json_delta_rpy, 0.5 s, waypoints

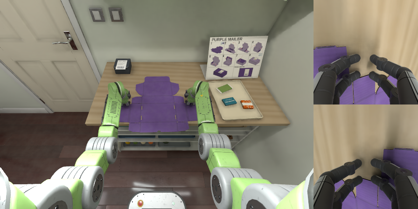R 710 -220 22, 48 1 -88, -88 -1 -48, 16, tips 18 -14 147, 18 17 147, -18 17 147, -18 -14 147. L 702 208 22, 47 1 -88, 88 1 47, 17, tips 18 15 147, 18 -18 147, -18 -18 147, -18 14 147. Base. Head 0 53. Camera 97 0 758, 61 0 -79, 0 -100 0

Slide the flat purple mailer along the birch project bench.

{"right": {"position": {"x": 3.7, "y": 0.1, "z": -6.0}, "rotation": {"roll": 0.1, "pitch": 0.6, "yaw": -0.1}, "grip": 0.11, "thumb": {"thumb_x": 0.0, "thumb_y": 0.1, "thumb_z": -0.4}, "index": {"index_x": 0.0, "index_y": -1.8, "index_z": -0.4}, "middle": {"middle_x": 0.0, "middle_y": -0.9, "middle_z": 0.3}, "ring": {"ring_x": 0.0, "ring_y": -0.1, "ring_z": -0.5}}, "left": {"position": {"x": 3.4, "y": -0.2, "z": -5.9}, "rotation": {"roll": 0.0, "pitch": 0.5, "yaw": 0.0}, "grip": 0.10, "thumb": {"thumb_x": 0.0, "thumb_y": 0.2, "thumb_z": 0.3}, "index": {"index_x": 0.0, "index_y": 3.6, "index_z": -0.5}, "middle": {"middle_x": 0.0, "middle_y": 1.4, "middle_z": 0.4}, "ring": {"ring_x": 0.0, "ring_y": 0.3, "ring_z": 0.3}}, "base": {"forward": 2.0, "left": 0.0, "turn_left": 0.0}}
